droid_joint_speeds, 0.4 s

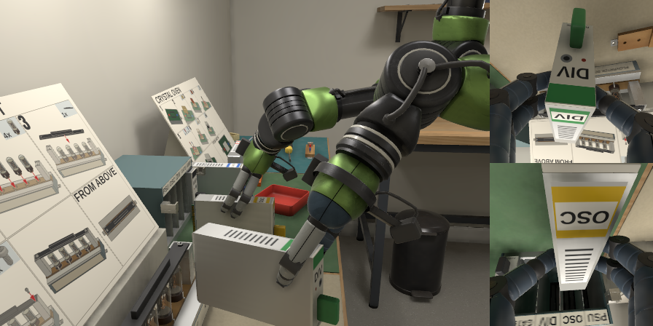R joints -27 0 86 -47 -80 -52, 531 -101 938, 48 8 -87, -12 99 3, 28, tips 0 -20 142, 12 26 147, -12 24 147. L joints -1 -31 125 -35 -61 -91, 386 249 1020, 42 -15 -89, 34 94 0, 28, tips 0 22 145, 12 -23 146, -12 -23 147. Torso joints 833. Base. Camera 366 678 1286, 16 -94 -31, -99 -17 -2

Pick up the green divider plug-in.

[0.00, 0.01, -0.02, 0.00, 0.01, 0.01, 0.80, 0.000, -0.078, 0.038, 0.000, 0.083, 0.032, 0.000, 0.078, 0.032, 0.00, 0.01, 0.00, 0.00, 0.00, 0.00, 0.90, 0.000, 0.000, 0.000, 0.000, 0.000, 0.000, 0.000, 0.003, -0.003, 0.000, 0.000, 0.000, 0.000]
